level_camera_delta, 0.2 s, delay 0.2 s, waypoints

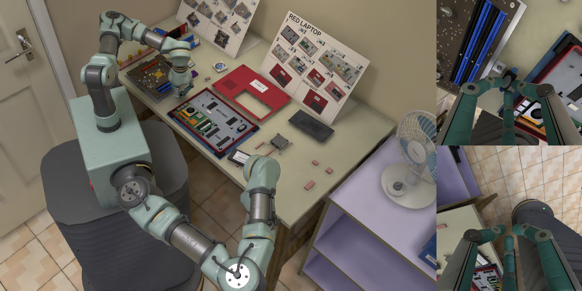R 124 1146 625, 0 100 0, -100 0 2, 13, tips 0 -15 146, 13 7 146, -13 7 147. L -140 1302 1284, -5 100 5, 96 3 29, 16, tips 0 13 145, 18 -9 146, -12 -8 145. Base. Camera 2136, 1 79 61, 100 -1 0

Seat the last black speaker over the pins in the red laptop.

R500500500499500501501t500500500i500500500m500500500 L580475490505514505485t500498499i491504496m505504497 B500500500
